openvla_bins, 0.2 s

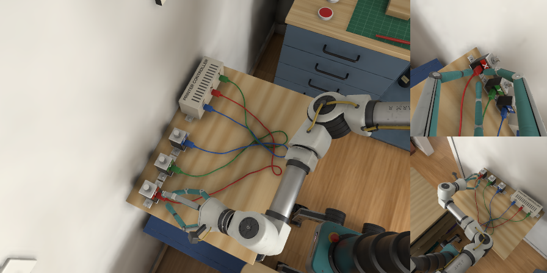R -100 176 892, -73 -13 67, 12 -99 -6, 28, tips 0 -21 200, 17 10 199, -18 11 199. Camera 931, -7 -38 -92

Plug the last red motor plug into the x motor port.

146 120 105 128 128 128 44 128 127 128 130 129 128 128 128 128
